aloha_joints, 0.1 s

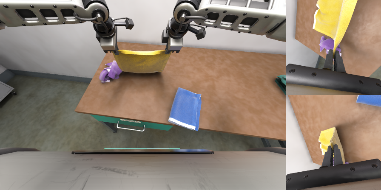R joints 95 34 -93 99 -110 78 -23, 537 -120 1062, 43 0 -90, -90 0 -43, 4. L joints 102 35 -102 100 -105 73 -21, 536 128 1062, 43 0 -90, -90 -1 -43, 6. Torso joints 481. Base. Head 0 58. Camera 109 0 1339, 53 0 -85, 0 -100 0
[1.777, 0.604, -1.786, 1.738, -1.830, 1.267, -0.368, 0.05, 1.652, 0.595, -1.625, 1.729, -1.914, 1.367, -0.397, 0.04, 0.481, 0.000, 0.000, 0.000, -0.001, 1.011]

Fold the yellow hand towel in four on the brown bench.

[1.851, 0.629, -1.743, 1.779, -1.817, 1.317, -0.366, 0.06, 1.722, 0.604, -1.584, 1.766, -1.901, 1.418, -0.384, 0.00, 0.481, 0.000, 0.000, 0.000, -0.002, 1.010]
